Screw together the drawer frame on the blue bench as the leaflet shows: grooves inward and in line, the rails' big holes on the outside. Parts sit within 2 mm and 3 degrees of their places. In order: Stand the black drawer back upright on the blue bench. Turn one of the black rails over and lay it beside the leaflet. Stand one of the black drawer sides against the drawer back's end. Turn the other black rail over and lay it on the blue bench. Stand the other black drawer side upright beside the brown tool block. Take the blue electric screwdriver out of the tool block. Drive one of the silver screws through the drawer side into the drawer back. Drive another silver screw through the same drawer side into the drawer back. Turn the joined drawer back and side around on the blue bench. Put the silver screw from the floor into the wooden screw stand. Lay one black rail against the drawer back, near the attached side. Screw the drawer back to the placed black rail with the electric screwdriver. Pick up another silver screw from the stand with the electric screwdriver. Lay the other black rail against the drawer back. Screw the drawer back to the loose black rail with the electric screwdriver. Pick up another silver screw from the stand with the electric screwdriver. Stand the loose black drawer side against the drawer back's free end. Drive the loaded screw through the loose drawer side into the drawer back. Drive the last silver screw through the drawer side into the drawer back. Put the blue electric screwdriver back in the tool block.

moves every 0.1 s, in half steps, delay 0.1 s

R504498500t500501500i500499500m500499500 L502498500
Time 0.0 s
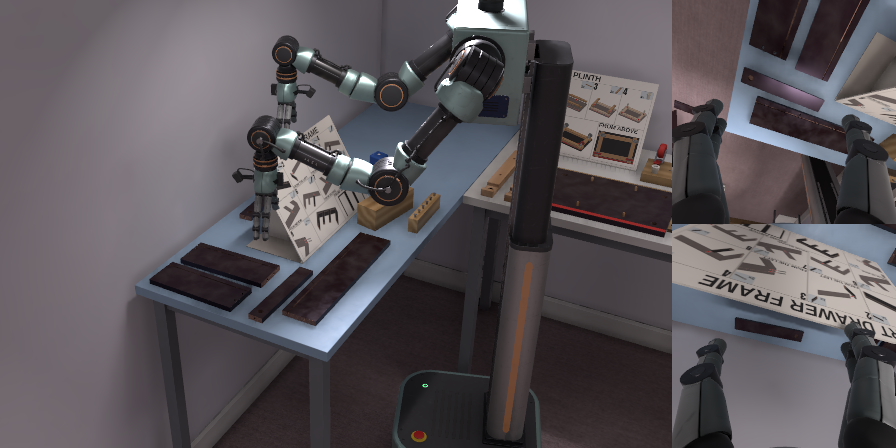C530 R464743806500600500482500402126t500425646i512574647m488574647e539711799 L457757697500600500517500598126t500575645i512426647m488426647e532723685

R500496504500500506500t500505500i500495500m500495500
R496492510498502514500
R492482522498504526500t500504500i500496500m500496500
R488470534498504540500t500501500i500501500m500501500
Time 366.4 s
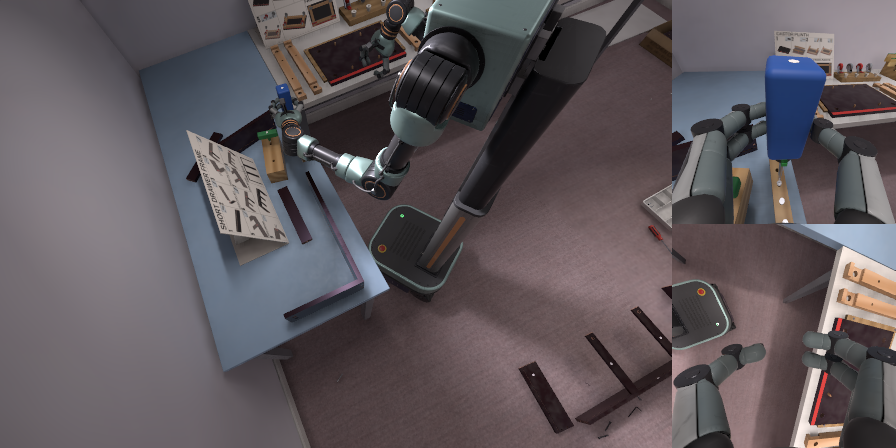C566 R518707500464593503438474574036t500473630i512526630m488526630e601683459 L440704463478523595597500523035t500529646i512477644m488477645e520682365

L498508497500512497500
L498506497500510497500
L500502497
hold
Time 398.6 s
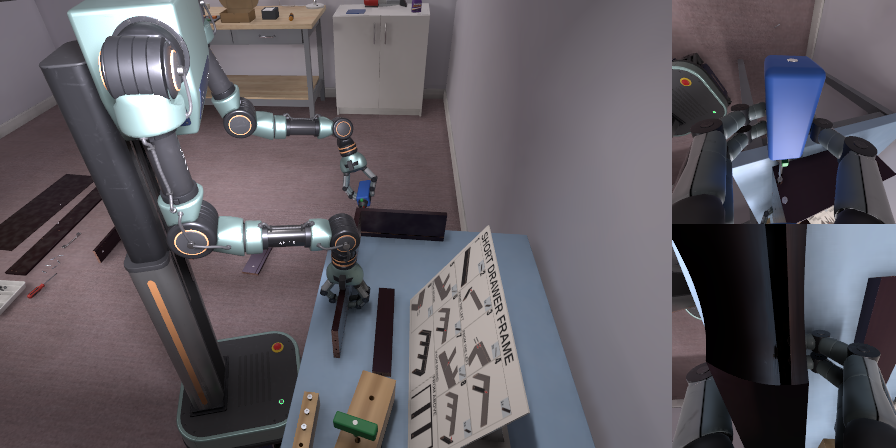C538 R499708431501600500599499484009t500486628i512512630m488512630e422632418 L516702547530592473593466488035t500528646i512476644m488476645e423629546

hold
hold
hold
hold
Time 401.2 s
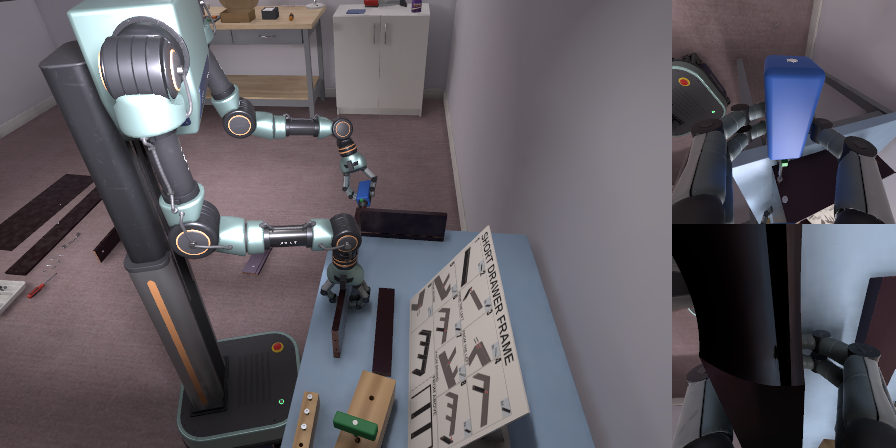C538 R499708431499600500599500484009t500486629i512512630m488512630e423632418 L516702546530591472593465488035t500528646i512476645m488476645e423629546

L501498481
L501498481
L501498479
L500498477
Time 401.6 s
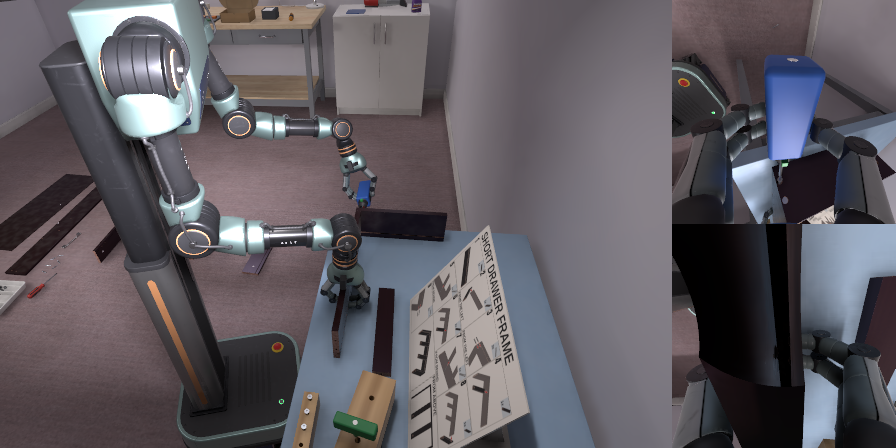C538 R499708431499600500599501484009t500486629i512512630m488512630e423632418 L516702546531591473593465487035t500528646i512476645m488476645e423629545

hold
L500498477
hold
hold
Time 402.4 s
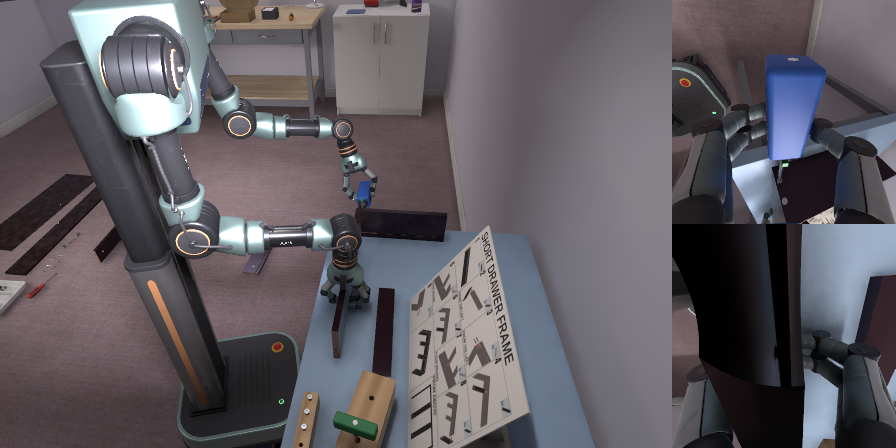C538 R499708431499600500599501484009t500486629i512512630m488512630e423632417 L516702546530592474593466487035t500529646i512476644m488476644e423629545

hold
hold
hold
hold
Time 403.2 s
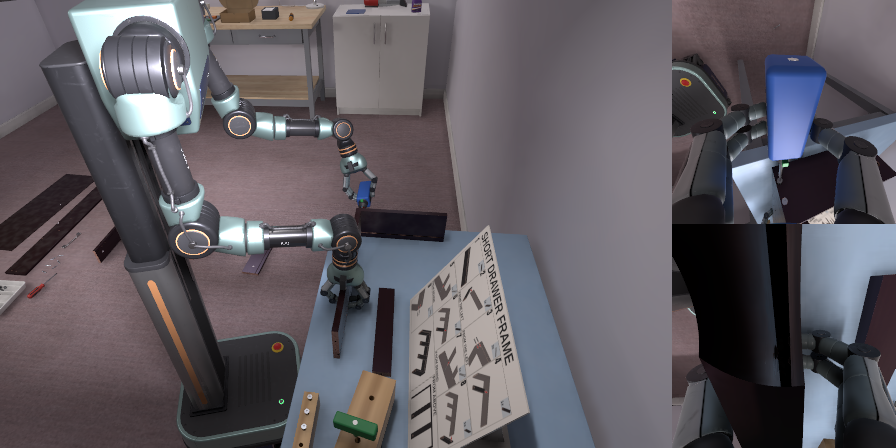C538 R499708431499600500599501484009t500486629i512512630m488512630e423632417 L516702546530592473593466487035t500529646i512476644m488476644e423629545

hold
hold
hold
hold
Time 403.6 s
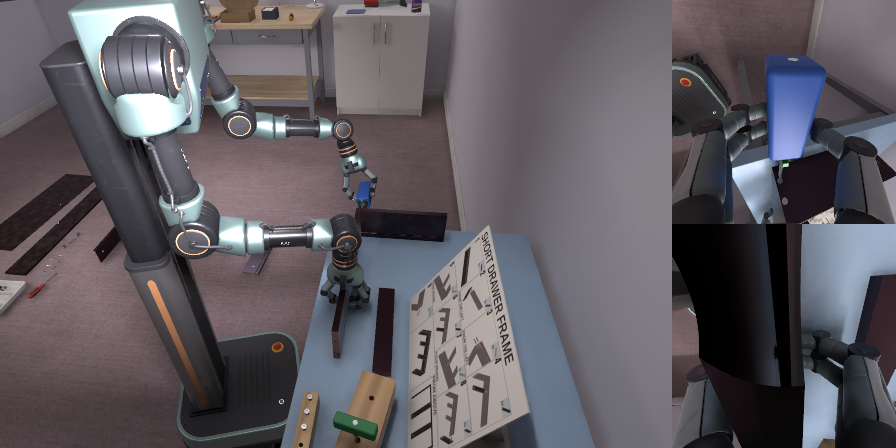C538 R499708431499600500599500484009t500486629i512512630m488512630e423632417 L516702546530592473593466487035t500529646i512476644m488477644e423629545

hold
hold
hold
hold
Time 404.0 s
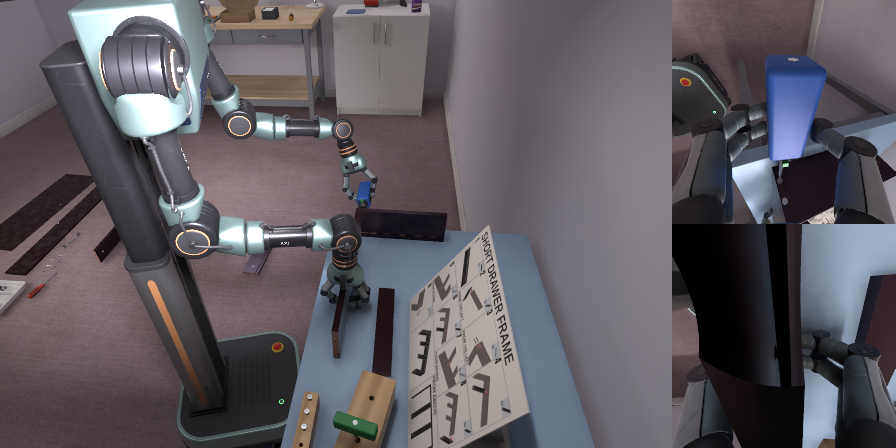C538 R499708431499600500599500484009t500486629i512512630m488512630e423632417 L516702545529592473593466487035t500529646i512476644m488477644e423629545

hold
hold
Lm500528490
L501496481
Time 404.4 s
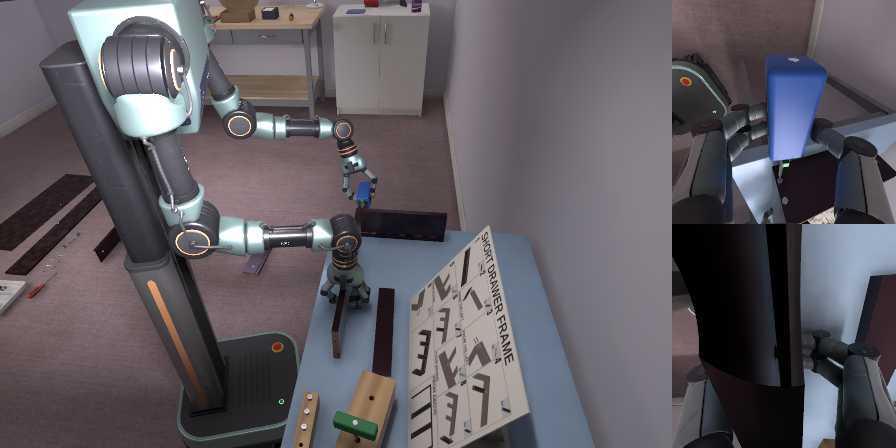C538 R499708431499600500599500484009t500486629i512512630m488512630e423632417 L516702545529592473593467487035t500529646i512476644m488477644e423629544

hold
hold
hold
hold
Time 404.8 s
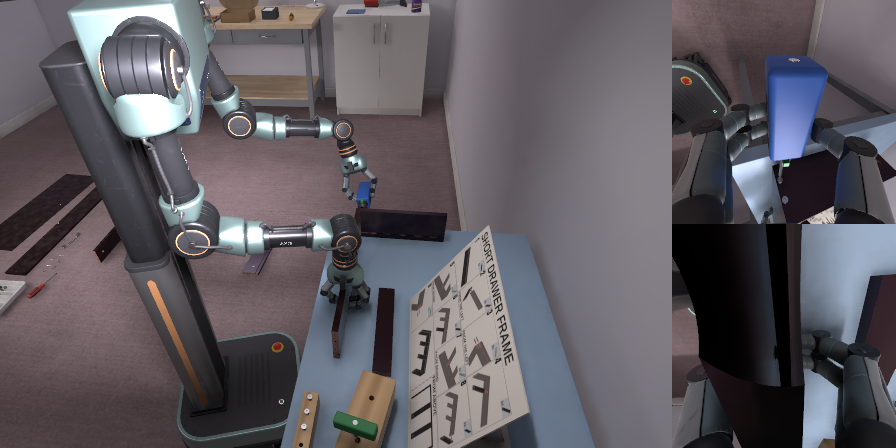C538 R499708431499600500599500484009t500486629i512512630m488512630e423632418 L516702545529592473594467487035t500529646i512477644m488477644e423629544

hold
hold
hold
hold
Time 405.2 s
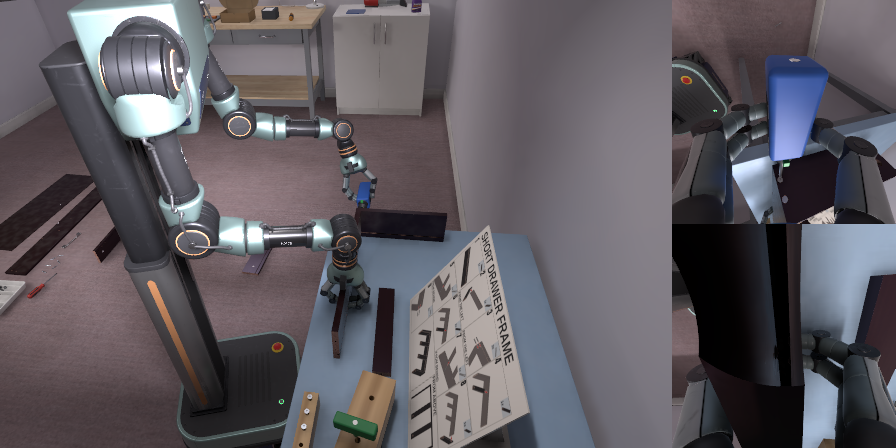C538 R499708431499600500599500484009t500486629i512512630m488512630e423632418 L515702544529592473594467487035t500529646i512477644m488477644e423629544

hold
hold
hold
Li500527491
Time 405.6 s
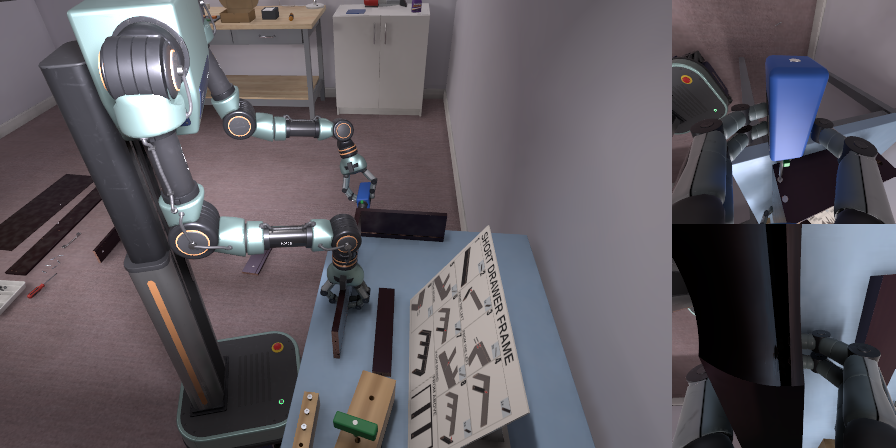C538 R499708431499600500599500484009t500486629i512512630m488512630e423632418 L515702544528592473594467488035t500530646i512477644m488477644e424629544

hold
hold
hold
Li500525492m500525492
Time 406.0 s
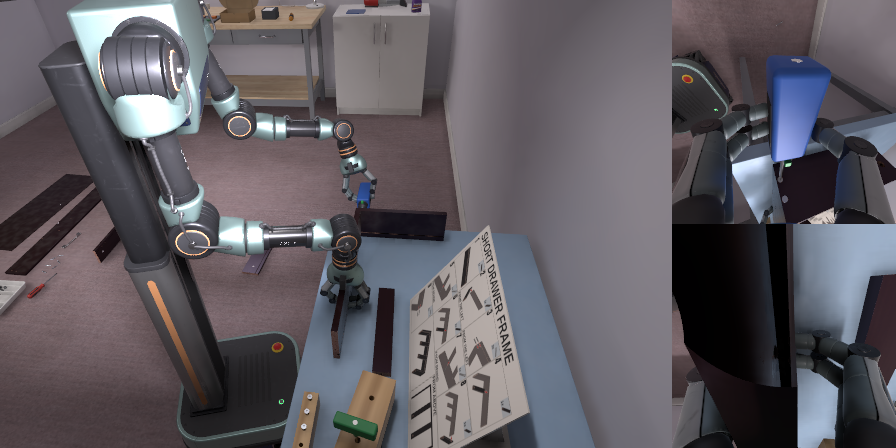C538 R499708431500600500599500484009t500486629i512512630m488512630e423632418 L515702544528592473594468487036t500530647i512478643m488478643e424629544

L504496489
L504496484
L502496482
L501496479495500490500
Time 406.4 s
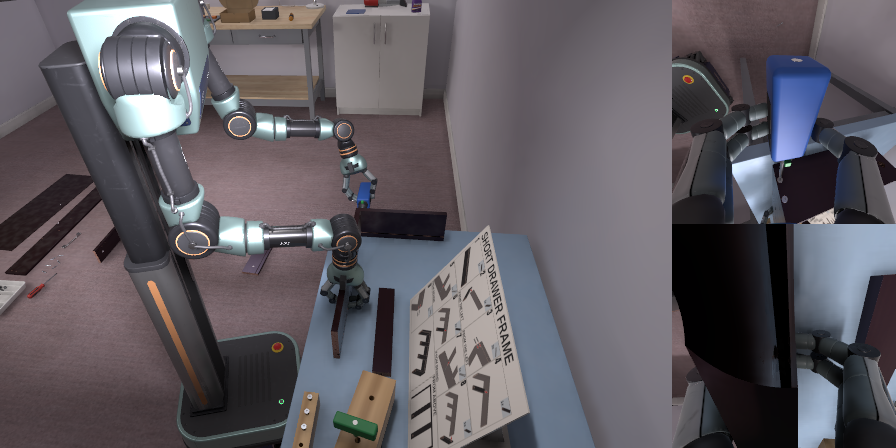C538 R499708431499600500599500484009t500486629i512512630m488512630e423632418 L515702544528592473594468487036t500530647i512478643m488478643e424629543

hold
L502496477
hold
L503498475
L501498475
Li500527492m500527491
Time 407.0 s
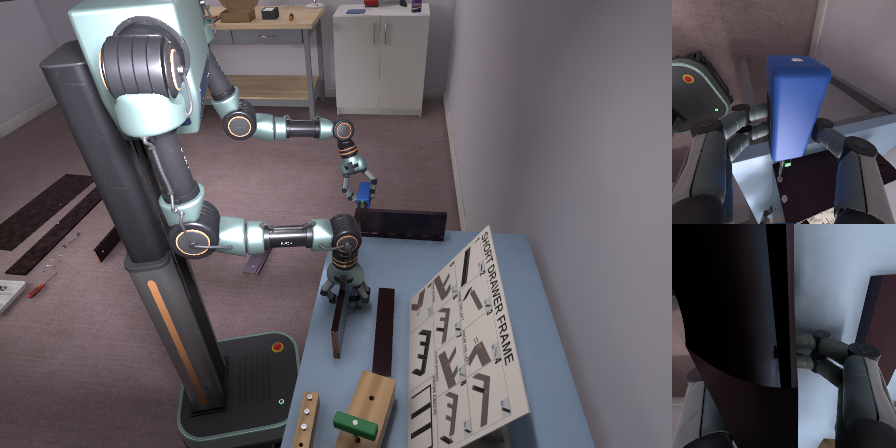C538 R499708431499600500599501484009t500486629i512512630m488512630e423632417 L515702543527592473594468488036t500530647i512478643m488478643e424629543

hold
hold
hold
hold
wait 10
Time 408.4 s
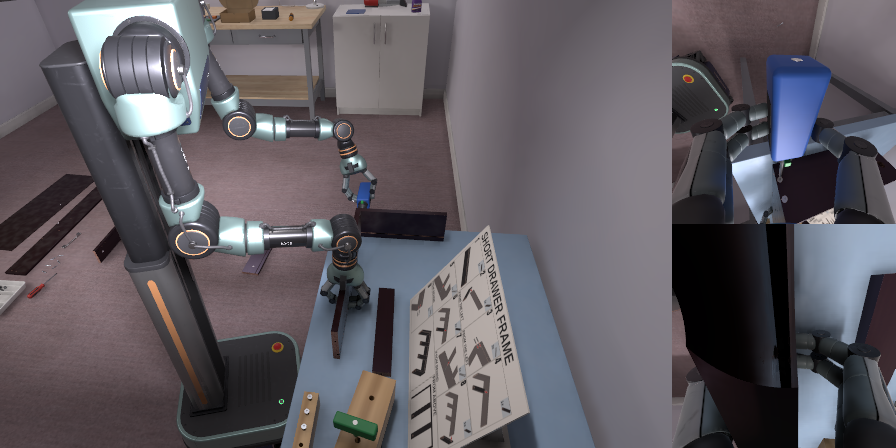C538 R499708431499600500599501484009t500486629i512512630m488512630e423632417 L515702543528592473594468488035t500530647i512478643m488478643e423629543

hold
hold
hold
hold
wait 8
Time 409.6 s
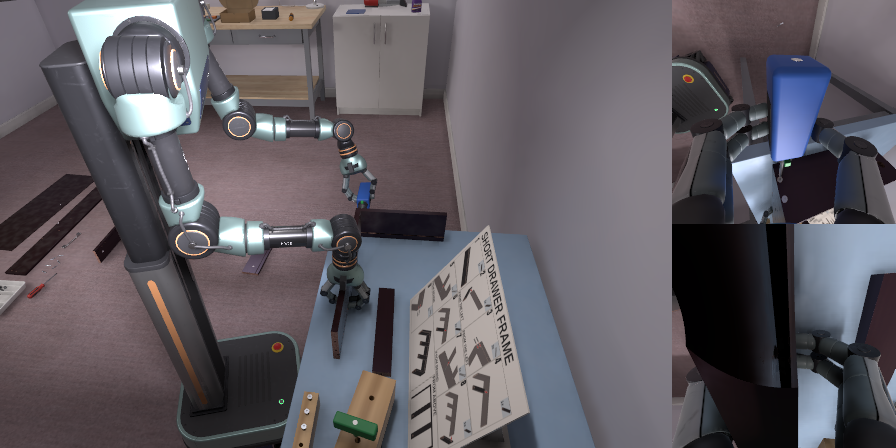C538 R499708431499600500599501484009t500486629i512512630m488512630e423632417 L515702543528592473594468488036t500530647i512478643m488478643e423629543

hold
hold
L501496475
hold
hold
L503498475
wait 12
L503498475493502489500
hold
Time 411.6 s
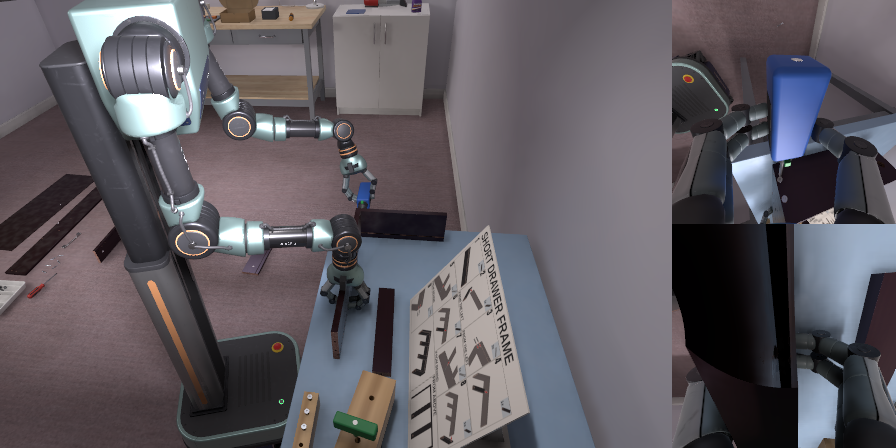C538 R499708431499600500599501484009t500486629i512512630m488512630e423632417 L515702543528592473594468488036t500530647i512478643m488478643e424629543

hold
L503496475
hold
hold
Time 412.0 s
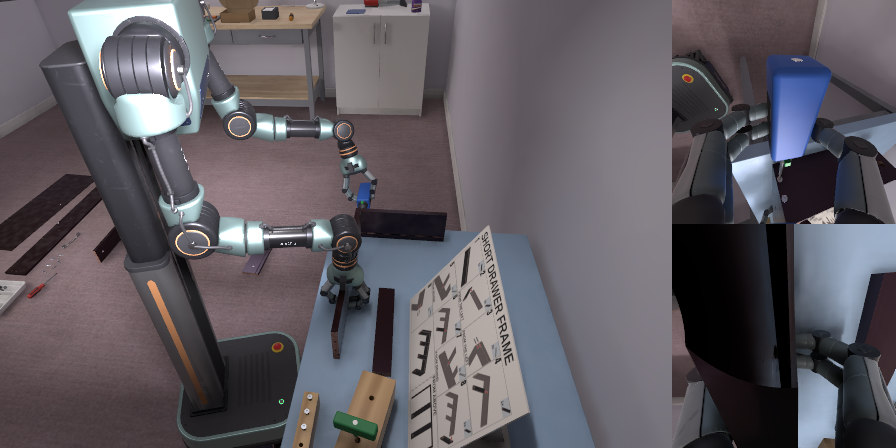C538 R499708431499600500599501484009t500486629i512512630m488512630e423632417 L515702543528592473594468487036t500530647i512478643m488478643e424629543

hold
hold
L503496474
L505496474
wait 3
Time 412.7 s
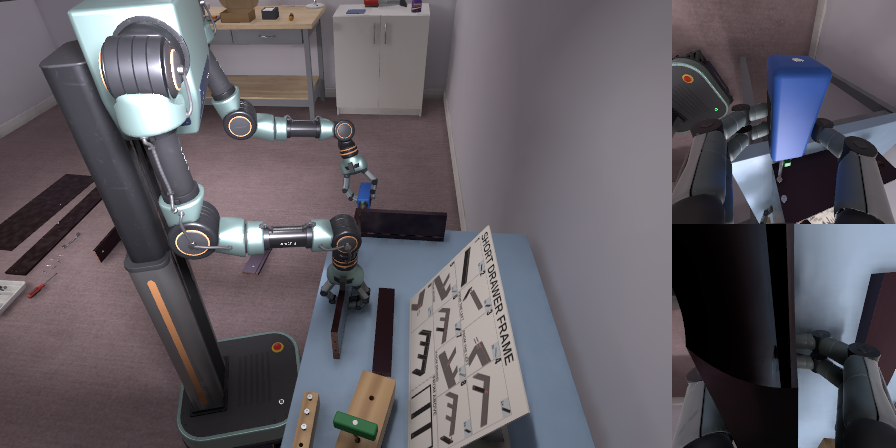C538 R499708431499600500599501484009t500486629i512512630m488512630e423632417 L516702543527592473594468487036t500530647i512478643m488478643e424629543

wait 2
L505496481496500499500
R486530503501500509500 L506496483497500508500
R486530503500500506500 L507496486500500513500
L506496489499500515500
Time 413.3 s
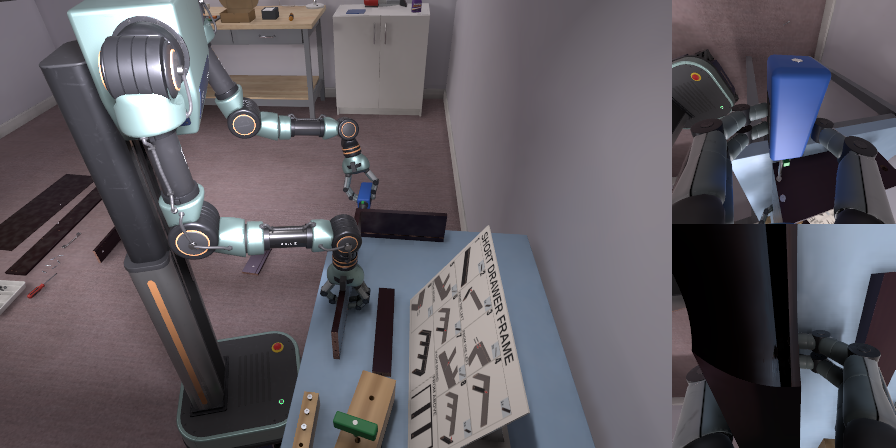C538 R499708431499600500599501484009t500485629i512512630m488512630e423632417 L516702543521594473596475487036t500530647i512477644m488478644e427628543

R486532503500500504500 L506496489500500513500
R486532503499500502500 L504496489499500508500t500458477i500530488m500530488
hold
Lt500460479m500532487
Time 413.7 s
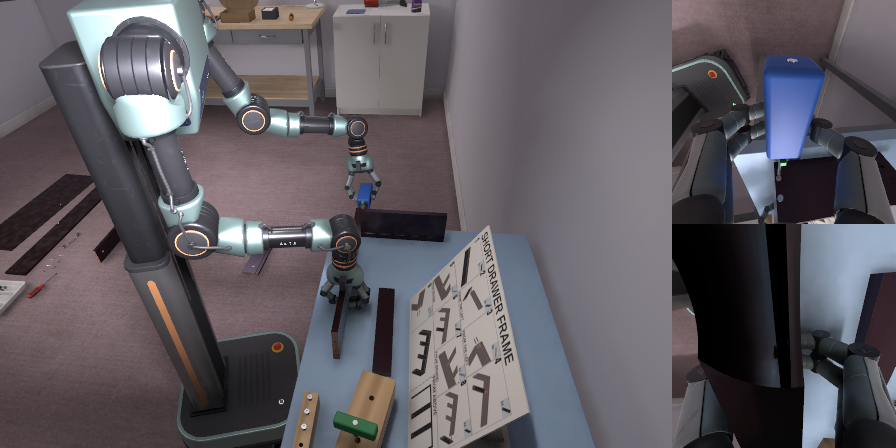C538 R499708431500600499599500484009t500485628i512512630m488512630e423632418 L516702543511596474598485486035t500528645i512475645m488475645e435625543

hold
hold
L503498491500498506500
L503498491500498511500
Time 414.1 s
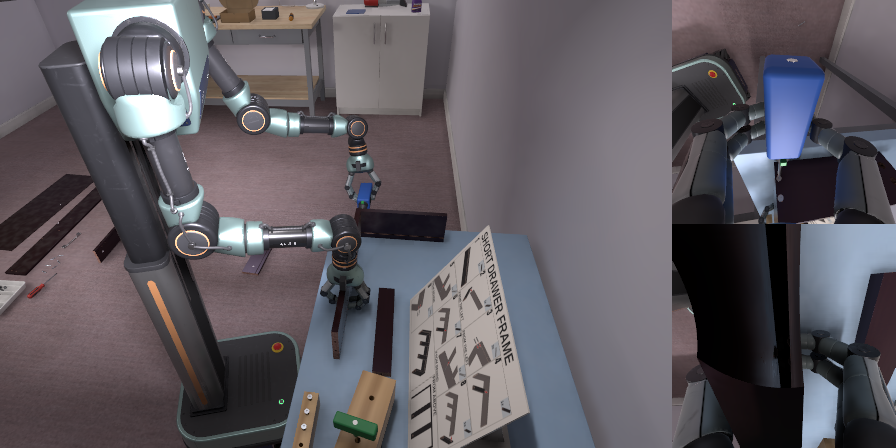C538 R499708431500600500599500484009t500485628i512512630m488512630e423632418 L516702543511596474598485486035t500528645i512475645m488475645e435625543

L505496493499500508500
L503498497i500532487m500533486
L505496504
L505498510
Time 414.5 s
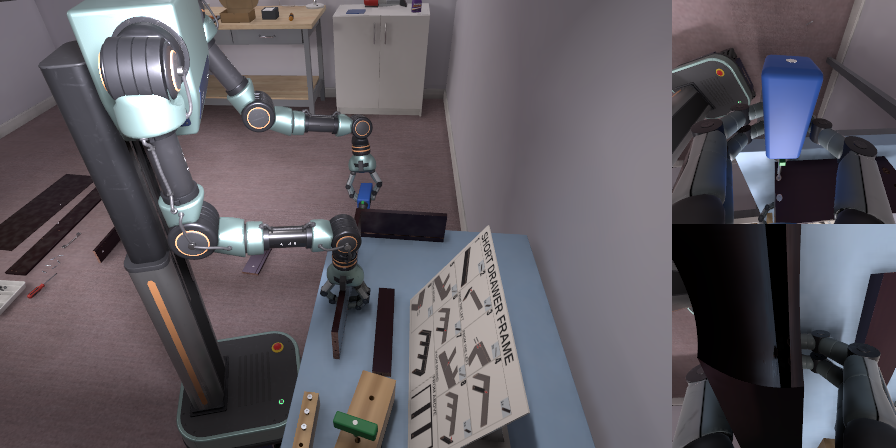C538 R499708431500600500599500484009t500485628i512512630m488512630e423632418 L516702543505597475598491485035t500527645i512475645m488475646e439623543

L505498521500498496500
R486530503t500517489i500485492m500485492 L507498528499498491500
R489526502t500506497i500494498m500494498 L503498531499498487500t500461481i500533486m500534485
R492520504t500499500i500500501m500501500 L502500529497498484500
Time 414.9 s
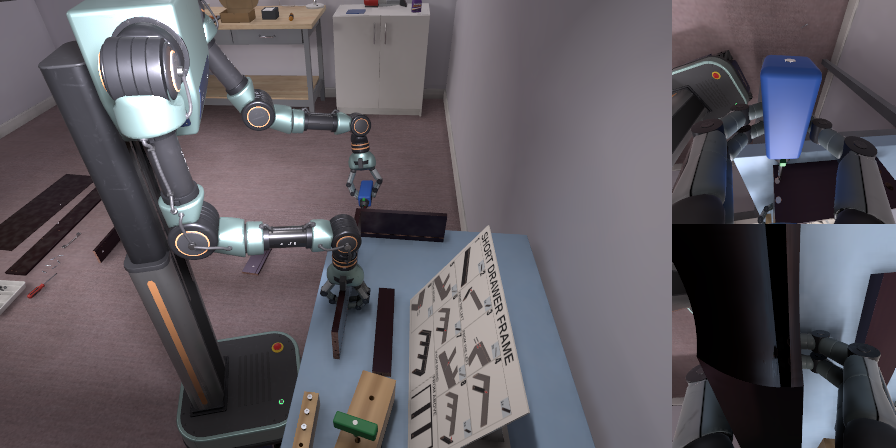C538 R499708431500600500599500484009t500485629i512512630m488512630e423632418 L518701548510596474598486486035t500527645i512475646m488475646e438623546

R494514504500500500500t500498500i500502500m500502500 L502500524497500486500
R496508505t500497500i500504500m500503500 L502498518498500489500
R499504504t500496500i500504500m500504500
R500500504t500488500i500513500m500513500
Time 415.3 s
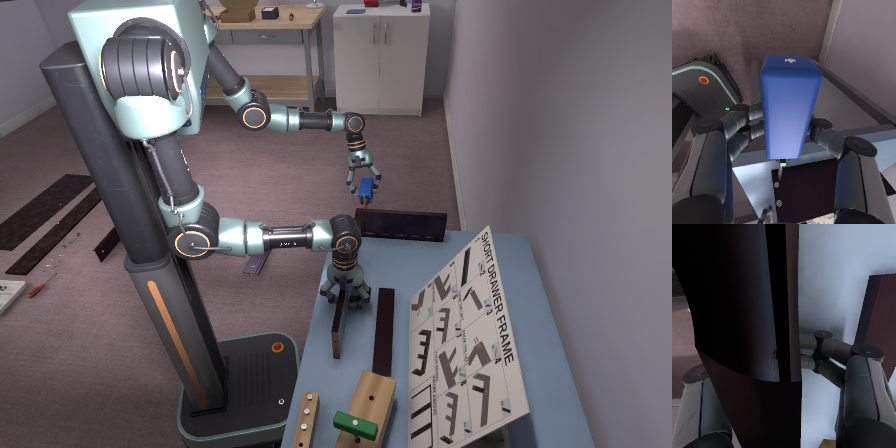C538 R499708431500600500599500484015t500482629i512514630m488514630e423632418 L518702552519594473596477487035t500527645i512475646m488475646e434624550

Rt500490500i500511500
Rt500494501
Ri500504500
hold
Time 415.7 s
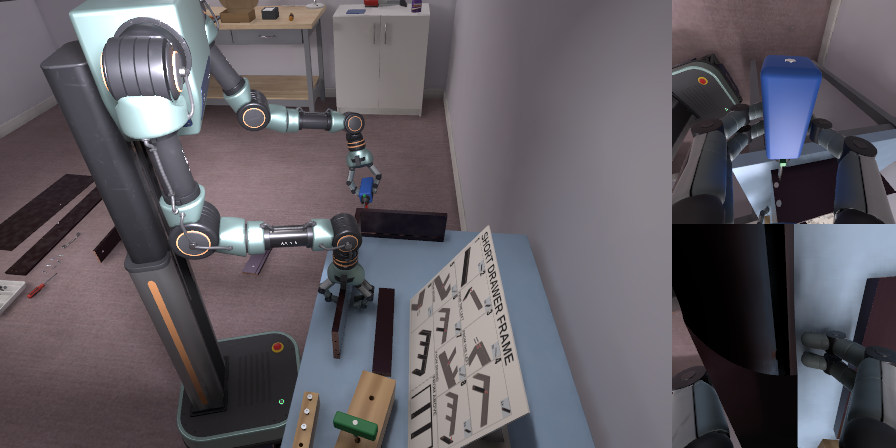C538 R499708431500600500599500484035t500472629i512525630m488526630e423632418 L518702552519594473596477487035t500527645i512475646m488475646e433625550

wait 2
Rm500500501
Lt500462482i500533485m500534484
R498496499
R498486499
R498468499
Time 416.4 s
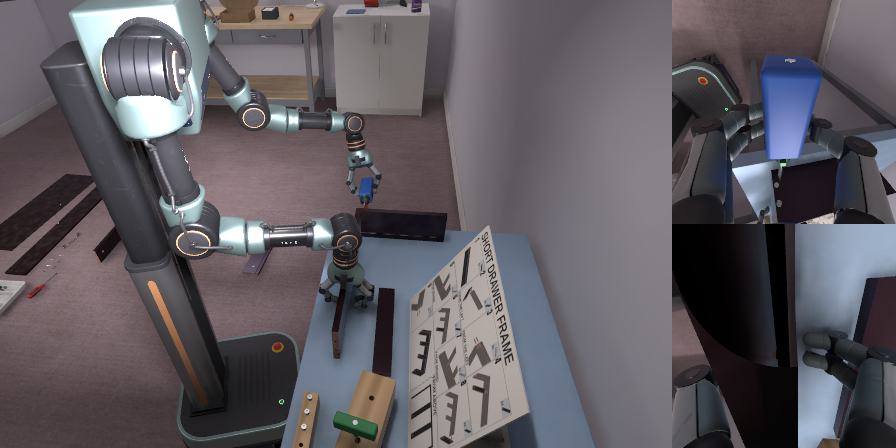C538 R499707431500600500599501484036t500473630i512526630m488526631e423632418 L518702552519594473596477487035t500527645i512475645m488475646e433625550

R497448501
R498432499
R498424499
R498424499
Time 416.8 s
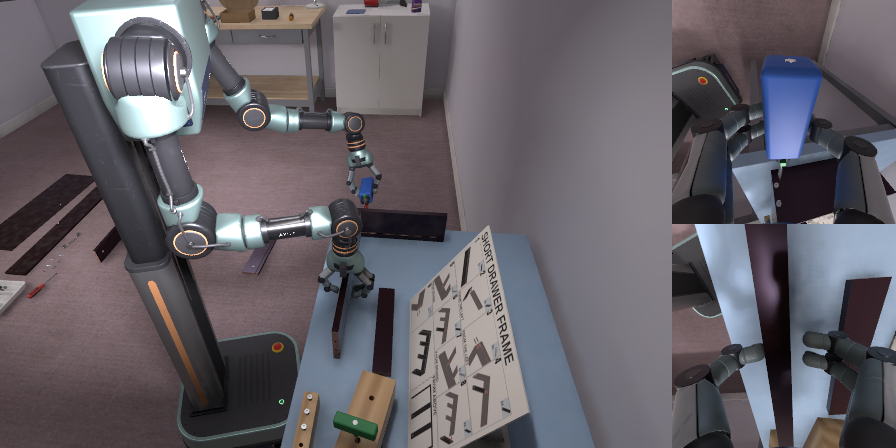C538 R499698431500600500599500484036t500473630i512526630m488526631e421632418 L518702552519594473596477487035t500527645i512475645m488475646e433625550

R498428499
R498442499
R498458499
R498474499 Lt500462483i500534484
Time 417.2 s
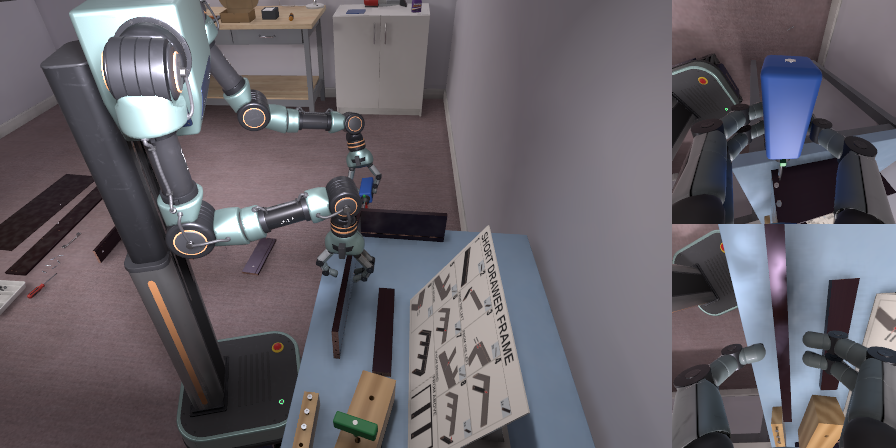C538 R499683431500600500599500484036t500473630i512526630m488526631e421632419 L518702552519594473596477487035t500527645i512475645m488475646e433625550

hold
hold
hold
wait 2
R500500500
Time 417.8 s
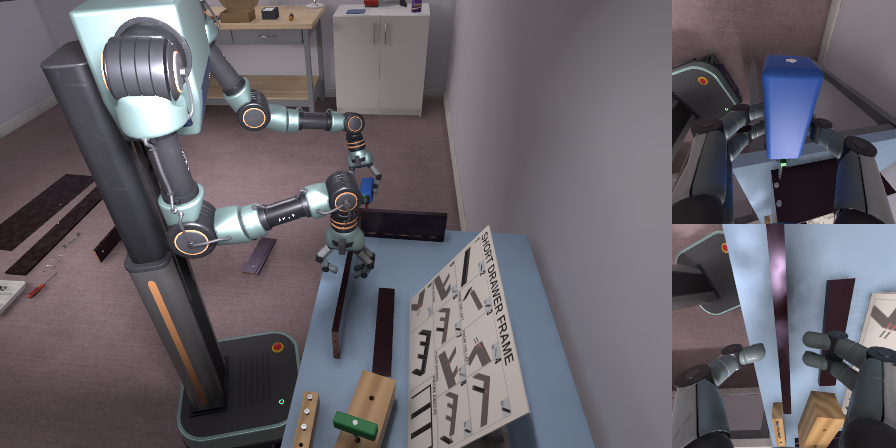C538 R499680431499600500599501484036t500473630i512526630m488526631e421632419 L518702552519594473596477487035t500528646i512475645m488476645e433625550

hold
hold
Lm500534483
hold
Ri500500501
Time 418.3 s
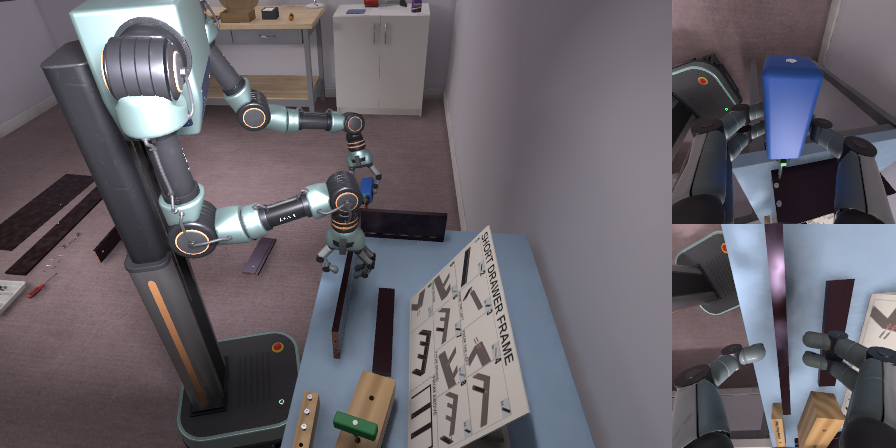C538 R499681432499600500599501484036t500473630i512526630m488526631e422632419 L518702552519594473596477487035t500528646i512475645m488476645e433625550

Rt500495506i500506506m500505505
Rt500482514i500520515m500520514
Rt500466516i500537516m500537516
Rt500460510i500540510m500540510
